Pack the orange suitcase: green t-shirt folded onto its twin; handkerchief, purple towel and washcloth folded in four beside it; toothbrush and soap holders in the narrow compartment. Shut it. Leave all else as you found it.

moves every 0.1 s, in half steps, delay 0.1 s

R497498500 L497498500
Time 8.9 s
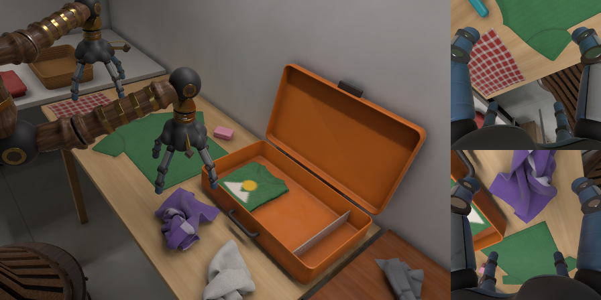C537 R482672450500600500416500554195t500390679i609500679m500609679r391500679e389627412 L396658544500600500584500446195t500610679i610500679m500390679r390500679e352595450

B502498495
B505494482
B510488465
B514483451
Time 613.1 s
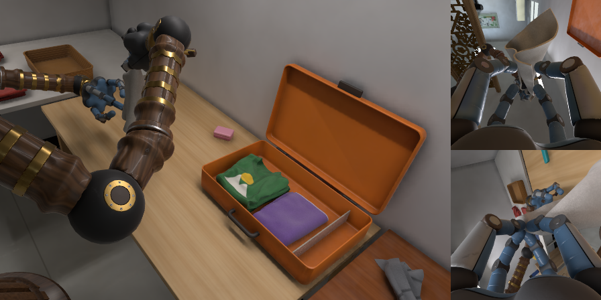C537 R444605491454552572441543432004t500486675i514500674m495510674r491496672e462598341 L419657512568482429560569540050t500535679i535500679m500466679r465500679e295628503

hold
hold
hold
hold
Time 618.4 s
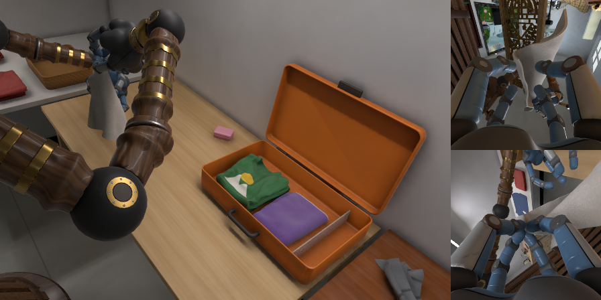C537 R424600476430550551469542415004t500486675i514501673m495510674r491496672e464596341 L414649500512497401570571506054t500537679i537500679m500463679r463500679e321609523

L497498497
hold
hold
hold
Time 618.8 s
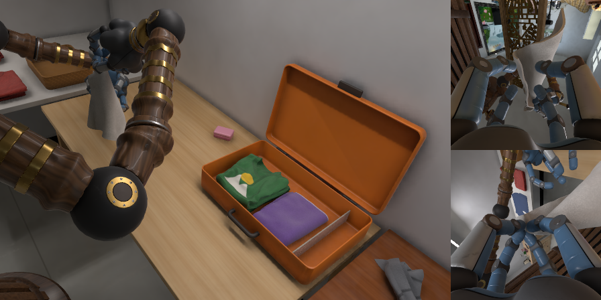C537 R424600476430550551469542415004t500486675i514501673m495510674r491496672e464596341 L414648500512497401570571506054t500537679i537500679m500463679r463500679e321609523

hold
hold
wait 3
L499498496499502501500
L499498493499504504500
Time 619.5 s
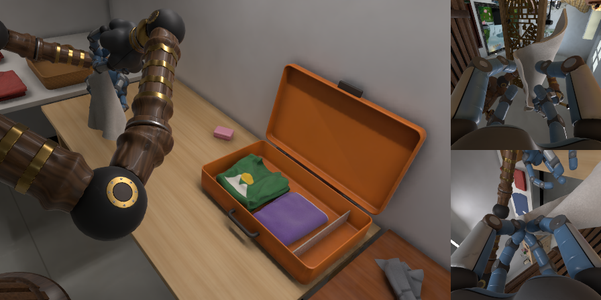C537 R424600476430550551469542415004t500486675i514501673m495510674r491496672e464596341 L414648500512497401570571506054t500537679i537500679m500463679r463500679e321609523

L499498490499506507500
L497496486499506507500t500499500i499500500m500501500r501500500
L497496480499506510500
L497496477497508511500
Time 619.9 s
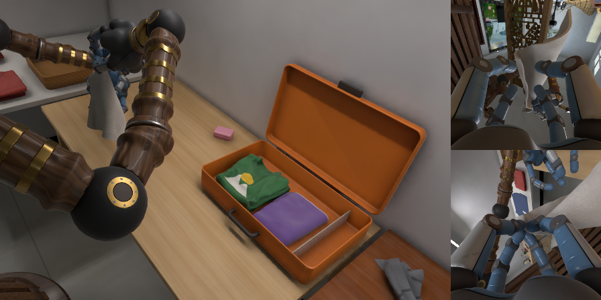C537 R424600476430550551469542415004t500486675i514501673m495510674r491496672e464596341 L413648498508496400566575502054t500536679i537500679m500463679r463500679e323608523

L497496475496510513500i499500500
L497498472496510513500t500499500i499500500m500501500r501500500
L497498469497508511500
L496496467499508513500i499500500e514498497
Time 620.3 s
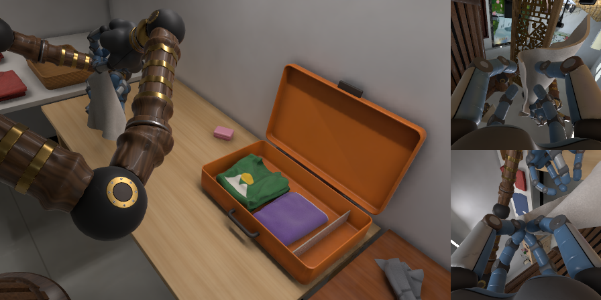C537 R424600476430550551469542415004t500486675i514501673m495510674r491496672e464596341 L413648493502493400559581496052t500535679i536500679m500464679r464500679e326609521

L493496465497510514500m500501500r501500500e513498499
L494496463497508511500t500499500i499500500e511502494
L494498463496508510500m500501500r501500500e510504490
L493496467497506508500i499500500m500501500r501500500
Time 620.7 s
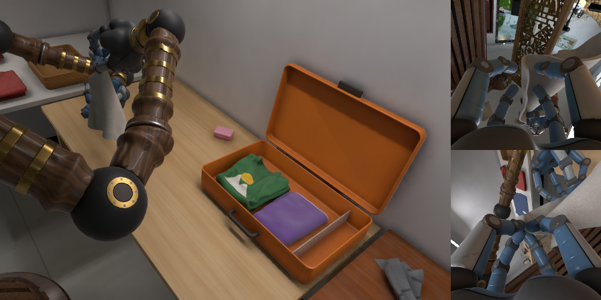C537 R424600476430550551469542415004t500486675i514501673m495510674r491496672e464596341 L412647485496491400550586491050t500535679i535500679m500465679r465500679e326610521

L493496473499504507500i499500500
R497498500501500499500 L494498480499504504500
hold
hold
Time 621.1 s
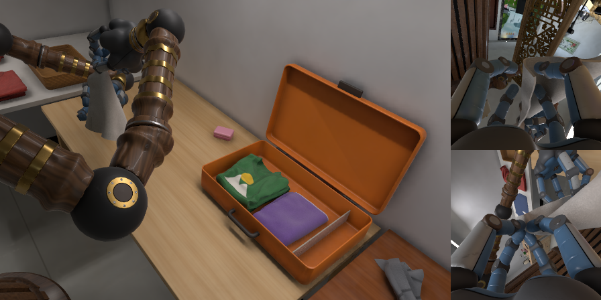C537 R424600476430551551469543415004t500486675i514501673m495510674r491496672e464596341 L411647480493490401546588487049t500534679i534500679m500466679r466500679e325611519

R497498497
L497498497t500497500i497500500m500503500r503500500
Lt500497498i496500498m500505498r505500498
Lt500492497i488500495m500512495r512500495
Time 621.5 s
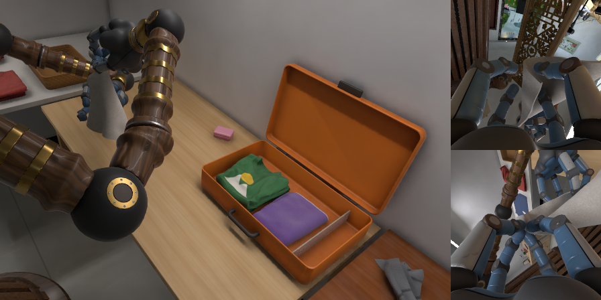C537 R423600476430551551469543415004t500486675i514501673m495510674r491496672e464596341 L411647480493490401546588487046t500533679i533500679m500467679r467500679e326611519

Lt500498499i497500499m500503499r503500499
Lt500495499i493500498m500507498r507500498
Lt500492497i489500495m500511495r511500495
Lt500502501i502500501m500499501r499500501
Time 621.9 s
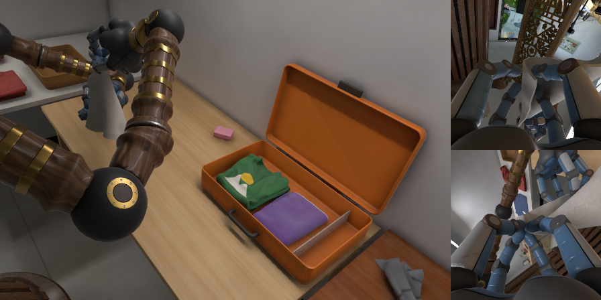C537 R423600476430551551469543415004t500486675i514501673m495510674r491496672e464596341 L411647480493490401546588487032t500527677i525500676m500475676r475500676e325611519

Lt500497499i495500498m500505498r505500498
Lt500505503i507500504m500493504r493500504
Lt500496499i496500499m500504499r504500499
Lt500503503i506500504m500494504r494500504
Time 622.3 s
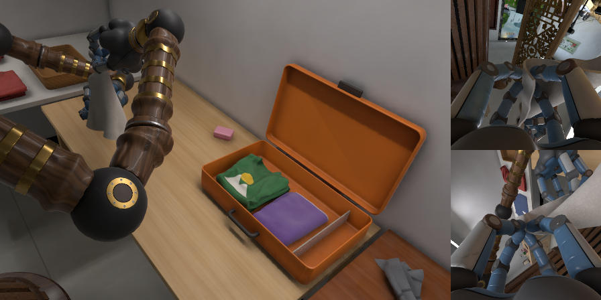C537 R423600476430551551469543415004t500486675i514501673m495510674r491496672e464596341 L411647480493490401546588487029t500526677i523500676m500477676r477500676e325611519

Lt500499500i499500500m500501500r501500500
Lt500502502i504500503m500496503r496500503
Lt500498500i499500500m500501500r501500500
Lt500493497i491500496m500509496r509500496
